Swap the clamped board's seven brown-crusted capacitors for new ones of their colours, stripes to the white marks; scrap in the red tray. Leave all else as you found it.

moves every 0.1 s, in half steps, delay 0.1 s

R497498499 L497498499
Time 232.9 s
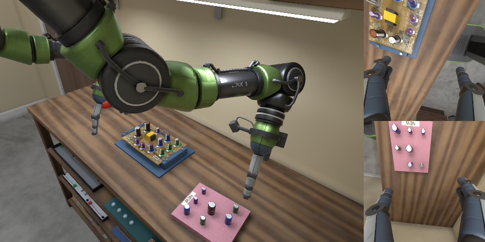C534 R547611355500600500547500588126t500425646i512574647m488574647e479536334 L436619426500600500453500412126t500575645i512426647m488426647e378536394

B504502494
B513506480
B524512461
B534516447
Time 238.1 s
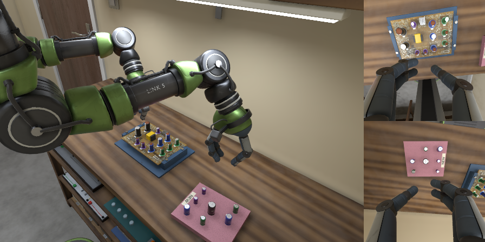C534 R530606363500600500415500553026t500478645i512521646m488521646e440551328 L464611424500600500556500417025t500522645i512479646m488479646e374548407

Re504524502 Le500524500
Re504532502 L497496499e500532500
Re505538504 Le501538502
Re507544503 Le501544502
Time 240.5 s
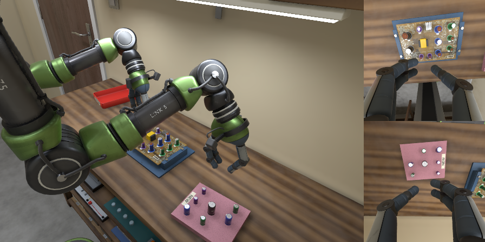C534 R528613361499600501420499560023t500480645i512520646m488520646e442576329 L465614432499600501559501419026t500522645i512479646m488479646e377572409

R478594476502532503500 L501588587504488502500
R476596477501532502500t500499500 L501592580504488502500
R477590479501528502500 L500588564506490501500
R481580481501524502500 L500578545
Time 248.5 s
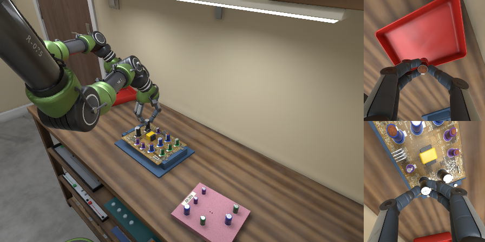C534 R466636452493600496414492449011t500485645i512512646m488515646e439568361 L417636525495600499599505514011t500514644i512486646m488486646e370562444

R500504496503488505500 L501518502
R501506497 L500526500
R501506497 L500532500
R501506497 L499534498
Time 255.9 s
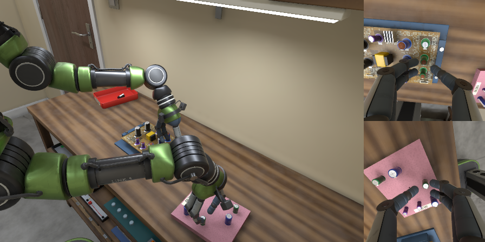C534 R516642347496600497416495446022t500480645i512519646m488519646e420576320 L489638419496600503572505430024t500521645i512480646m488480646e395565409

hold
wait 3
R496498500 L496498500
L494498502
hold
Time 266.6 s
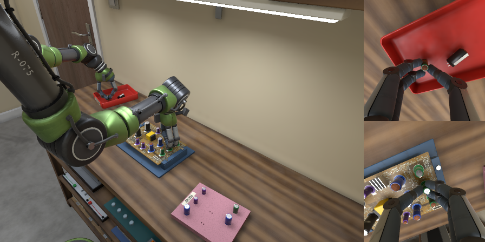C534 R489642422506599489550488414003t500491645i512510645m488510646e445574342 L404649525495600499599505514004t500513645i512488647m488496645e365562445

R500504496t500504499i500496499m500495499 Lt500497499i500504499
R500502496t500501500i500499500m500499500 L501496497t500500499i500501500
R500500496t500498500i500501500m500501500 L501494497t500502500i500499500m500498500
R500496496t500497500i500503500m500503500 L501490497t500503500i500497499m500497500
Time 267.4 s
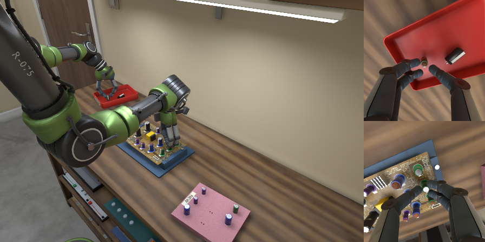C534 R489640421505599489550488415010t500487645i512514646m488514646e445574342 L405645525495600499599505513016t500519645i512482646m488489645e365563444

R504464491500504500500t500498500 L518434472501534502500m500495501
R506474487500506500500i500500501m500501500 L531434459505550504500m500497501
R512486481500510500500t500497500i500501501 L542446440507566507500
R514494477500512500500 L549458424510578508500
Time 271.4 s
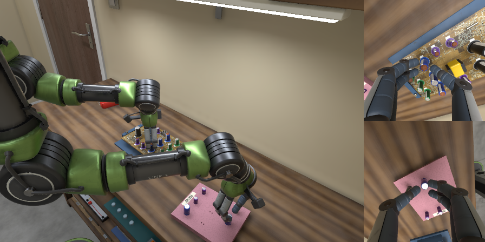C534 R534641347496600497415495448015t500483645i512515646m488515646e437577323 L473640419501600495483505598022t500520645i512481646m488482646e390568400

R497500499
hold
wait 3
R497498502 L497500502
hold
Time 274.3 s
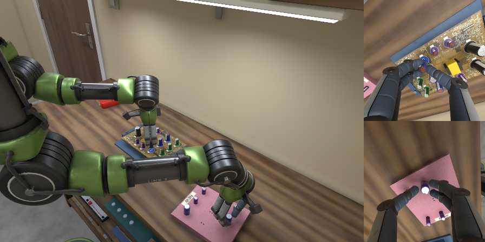C534 R534646348495600497414495449020t500480645i512518646m488518646e437577324 L472637420501600495482505598005t500511643i512488646m488490646e389569400

R500496500t500504500i500495500 L495476503t500480490i500519491m500518491
R498498501t500504500m500496500 L490462514t500483492i500517492m500516493
R498500501t500504500i500495500m500496500 L480456529502496499500t500485494i500516493m500514494
R497500499t500504500i500495500m500496500 L465460557503492498500t500486494i500515493m500513494
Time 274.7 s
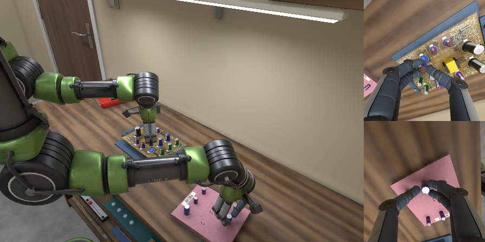C534 R534645348495600497414495449014t500484645i512514647m488515646e437577324 L472634420501600495482505598005t500511643i512488646m488490646e388569400

R497498499t500502500i500495500m500496500 L449468584505490497500t500487495i500514494m500512495
Ri500498499m500499499 L434482613507488496500
Rt500507497i500494497m500495498 L425490628507484496500t500487495m500511496
R497490499t500513494i500491495m500491496 L418496640508482495500t500488495i500513495
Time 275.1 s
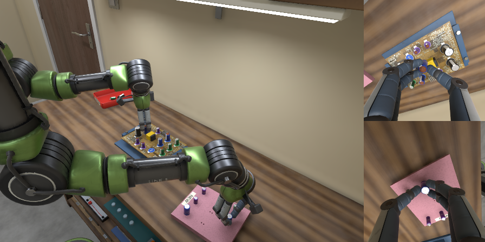C534 R534646348495600497414495449010t500485646i512512647m488512647e437577324 L465628433503600497477504597006t500512644i512488646m488490646e382571403

R496478500t500515493i500489495m500490496 L417498642508482495500m500510496
R489460509502494499500m500490496 L416500643508484495500
R478446521500488500500i500489496 L415500642508484495500i500512495
R462442541500476500500 L416498643508482495500
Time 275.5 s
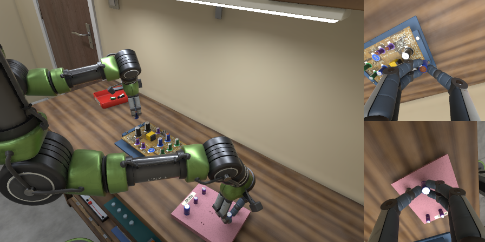C534 R533643348496600497414495449007t500487644i512511646m488512646e436577323 L452628457506600501468501595006t500512644i512488646m488490646e374573407

R445448559500464500500t500512495 L416498643508482495500
R424466581500450500500 L416500643508482495500
R411480599500440500500 L416500643510484494500
R398492612498434501500 L417500642510484494500
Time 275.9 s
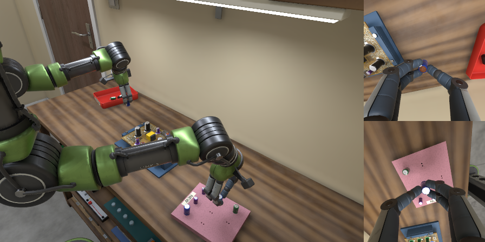C534 R526634357497600496425495434007t500487644i512511646m488512646e432577322 L438628482509599506458498591006t500512644i512488646m488490646e371573412

R394496617500430500500 L418498640509484492500
R389500620498426501500 L422498635507484493500
R388498623500426500500 L427498627507484493500
R388500623498426501500 L433498615506486494500
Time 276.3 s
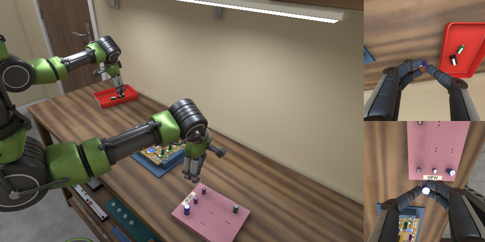C534 R509633377499600494457494410007t500487644i512511646m488512646e428577320 L425628507513599511450497586006t500512644i512488646m488490646e370572420

R388500623501426502500 L439500602506488494500
R391500619499426503500 L449506587505488497500
R394498617499428503500 L454514574505490497500
R403498604499436503500 L465522560505492497500
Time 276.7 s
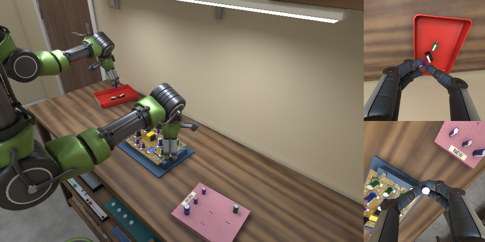C534 R490633399502600493500493400007t500487644i512511646m488512646e431577321 L415629526515598515443496582006t500512644i512488646m488490646e371569430

R416500591499444503500 L471528547
R434508572501458502500 L480530532503496498500
R452518552501468502500 L485526521
R472524530501482502500 L492522510
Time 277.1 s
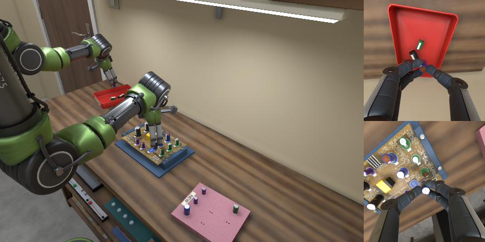C534 R476634415504600492534491406007t500487644i512511646m488512646e435577329 L410633536516597517440496580006t500512644i512488646m488490646e371566436

R485522514501490502500 L496514505t500489496i500513494
R495516503 L500508500
L499502498
hold
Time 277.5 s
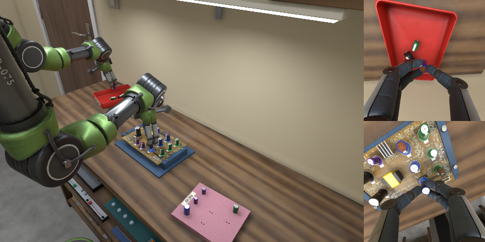C534 R472637420504600493542492410007t500487644i512511646m488512646e436576331 L409637538516597518439496579006t500513645i512489646m488490646e371565438

hold
hold
R499498498
L501498497
R501498497 L502496496
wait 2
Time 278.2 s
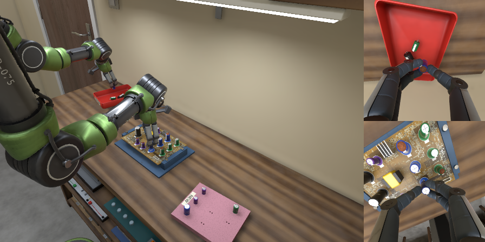C534 R472638420504600493542492410007t500487644i512511646m488512646e436576331 L409637537516597518439495579006t500513645i512489646m488490646e371565438

L500498496
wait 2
R499500498500498500500t500511496i500489495m500489496 L494498494
R499502498497496499500 L487498491
R499504498 L475498483
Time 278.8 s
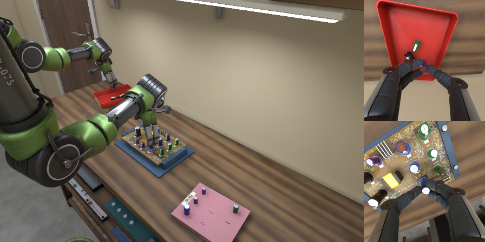C534 R472638420504600493542492410007t500487644i512511646m488511646e436576331 L409637537516597518439495579006t500513645i512489646m488490646e371565438

R499504498497496499500 L467496478
R499504498 L459498472
R501504497 L457500470
R501506497 L460514471
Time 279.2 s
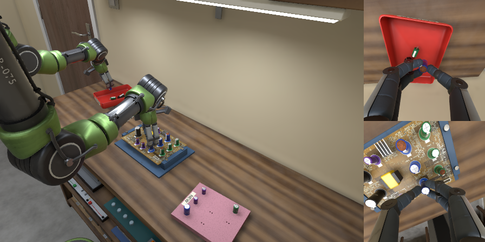C534 R472639420504600491544490411007t500487644i512510646m488511646e437576332 L404637534516597518439495579006t500513645i512489646m488490646e368568433

R501508497 L465526475
R499512498 L475538483
R498514497 L485546488
R500516496 L494542494
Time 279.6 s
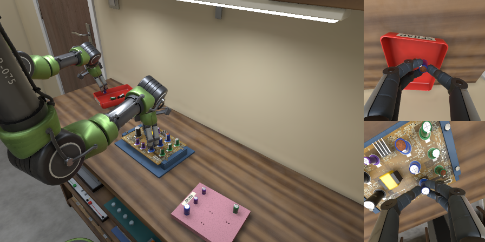C534 R472640420504600491544490411007t500487644i512510646m488511646e437576333 L398641530516597518439496579006t500513645i512489646m488490646e364570428

R500518496 L498534497
hold
hold
R498510494 L501500497
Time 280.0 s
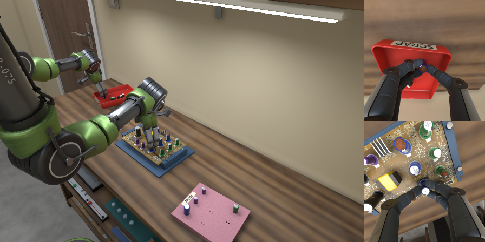C534 R472641420504600491544490411006t500487644i512510645m488511646e437576333 L397647530516597518439496579006t500513645i512489646m488490646e365570429

hold
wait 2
R500508496t500509497i500493497m500492497 L500498500t500491496i500509496m500507497
R500504496t500503499i500497499m500497499 L500496500t500497499i500503499m500502499
R500502496t500499500i500501500m500501500 L500494500t500501500i500499500m500499500
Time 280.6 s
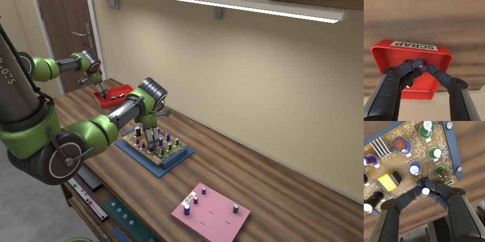C534 R472641420504600492544491411007t500487644i512510646m488511646e437576333 L397647529516597518439495579007t500513645i512488646m488490646e365570429

R500498496t500498500i500502500m500502500 L501490497t500502500i500498500m500498500
R500490496t500497500i500502500m500503500 L501482497t500503500i500497500m500497500
R500478496i500502500m500502500 L501472494t500504500i500496500m500496500
R500464496 L506456491t500505500i500495500m500493500
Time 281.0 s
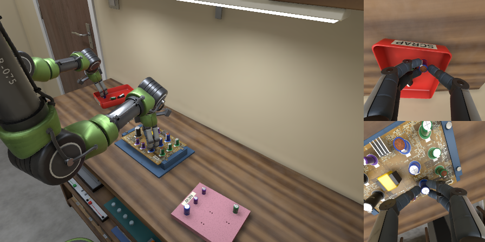C534 R472641419504600491544490411012t500484645i512513646m488514646e437576332 L397646530516597518439496579012t500516645i512486646m488487646e364570429

R503458493500502500500 L512444481500498500500t500503500
R510464489500506500500i500502500m500501500 L529438460497498499500
R515476483500510500500i500503500m500502500 L548442437496498500500
R524488475500514500500t500499501i500503501 L571456410494496502500
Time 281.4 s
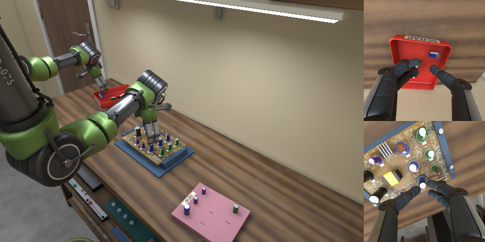C534 R473634418504600491543490410014t500484644i512514646m488514646e437576332 L400637526516597518439496579021t500519645i512481646m488481646e364572426

R533494470502518499500m500502501 L589472389493496504500t500501500
R542498462502522499500 L599484376492496505500
R548498456502528499500i500501500 L602494369490496504500
R557498448500532500500 L602496367490496504500
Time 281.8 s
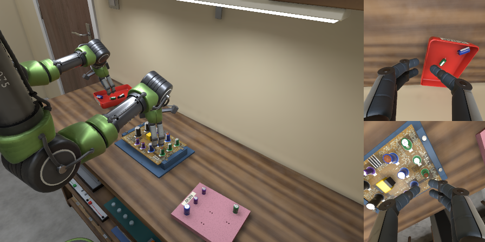C534 R479633413503600492532491406017t500482645i512516647m488517647e436577329 L414632507514598514437497578022t500520645i512481646m488481646e365574417

R562500442500536500500 L602500367492496503500
R569500437501540497500 L604500368492496503500
R573500435501542497500t500499500 L604500368490496504500
R573500432501542497500 L605500367489494502500
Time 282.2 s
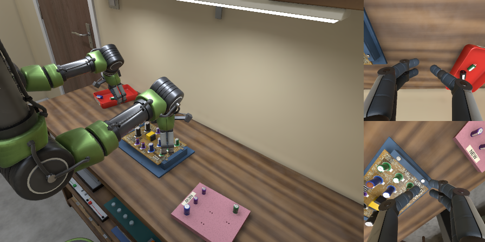C534 R489633404501600492511492401018t500482645i512517646m488517647e434577326 L431632484511599511435499576022t500520645i512481646m488481646e368574412

R573500432502542499500 L605500367489496502500
R574498434502542499500 L605500367490496504500
R574498434501542497500 L604498368490496504500
R575498431501542497500 L602498369490496504500
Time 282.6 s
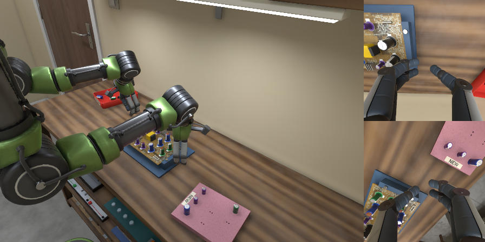C534 R502633392499600492486492401019t500482645i512517646m488517647e433577324 L449632461509599506433501574022t500520645i512481646m488481646e376573410

R575498431501544497500 L600498373490496504500
R573498432502544499500 L595498381492496503500
R574498434502544499500 L589498387492496503500
R573498432499542498500 L580498398492496503500
